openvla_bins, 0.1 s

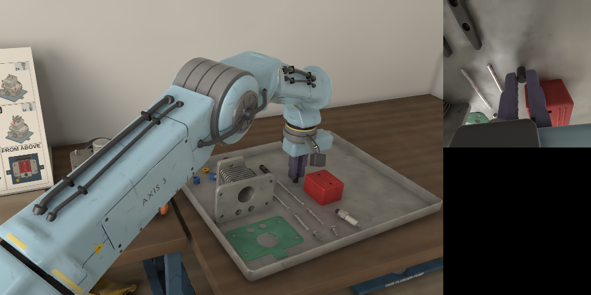R 161 55 902, -3 88 48, 90 -19 40, 11. Base. Camera 507, 3 -88 -48

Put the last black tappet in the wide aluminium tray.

128 128 128 128 128 128 29 128 128 128
